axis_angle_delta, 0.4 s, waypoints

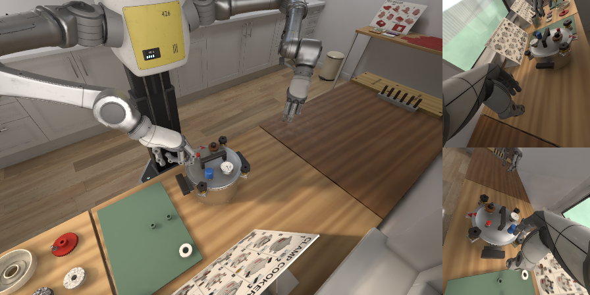R 548 -194 227, 0 0 -100, 56 83 0, 59, tips 12 13 134, 26 89 135, 7 89 136, -11 43 71. L 603 271 232, 0 0 -100, -57 82 0, 32, tips 15 -27 135, 26 -74 136, 7 -75 136, -11 -43 71. Base. Camera 956 -342 703, -55 44 -71, 61 79 2

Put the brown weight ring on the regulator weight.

right position: 2.4 -12.6 0.9; rotation: -0.03 0.18 -0.98 0.5; gripper: 5.9; thumb: 0.0 0.0 0.0; index: 0.0 0.0 0.0; middle: 0.0 0.0 0.0; ring: 0.0 0.0 0.0
left position: 0.0 0.0 0.0; gripper: 3.2; thumb: 0.0 0.0 0.0; middle: 0.0 0.0 0.0; ring: 0.0 0.0 0.0
base: 0.0 0.0 0.0
